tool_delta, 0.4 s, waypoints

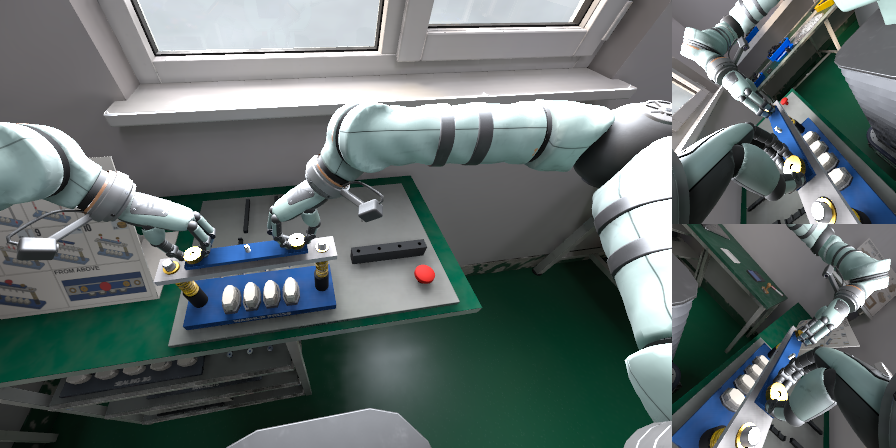R -57 348 266, 0 100 0, -99 0 -13, 18, tips 13 24 104, 20 53 105, 6 55 105. L -219 348 240, 0 100 0, -97 0 -26, 17, tips 17 -24 104, 19 -56 105, 5 -52 104. Base. Head -9 41. Camera 551, 2 76 65, 100 -2 0

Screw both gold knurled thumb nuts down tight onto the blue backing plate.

R500500500500500500485t500517494i499493498m499492497 L501500500500500493503t500502500i500498500m500498500 B500500500
